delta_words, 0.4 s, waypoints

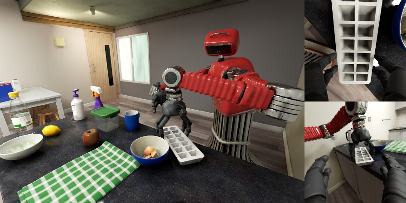R 72 239 697, 25 10 -96, -96 14 -23, 126, tips 18 -74 147, 18 74 147, -18 74 147, -18 -74 147. L 78 306 523, 0 100 0, -97 0 -25, 89, tips 18 54 147, 18 -50 147, -18 -50 147, -18 51 146. Camera 335, -1 30 95, 100 3 0

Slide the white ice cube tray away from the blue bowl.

R right 1 down 1t500500500i500500500m500500500r500500500 L right 2 near 4 close 20t500493501i500514500m500514500r500485500
